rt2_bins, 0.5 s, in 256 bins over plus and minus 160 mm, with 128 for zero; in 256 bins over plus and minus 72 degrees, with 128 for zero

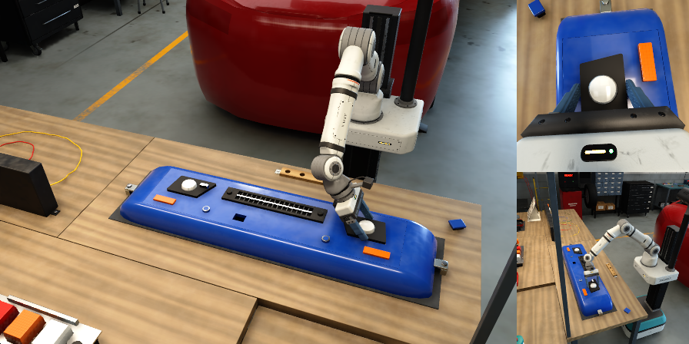R 661 134 91, -1 57 -82, 100 1 0, 79. Base. Camera 1667 212 1060, -73 -30 -62, -36 93 -2

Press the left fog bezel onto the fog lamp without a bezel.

0 128 128 131 128 128 128 102 128 128 128
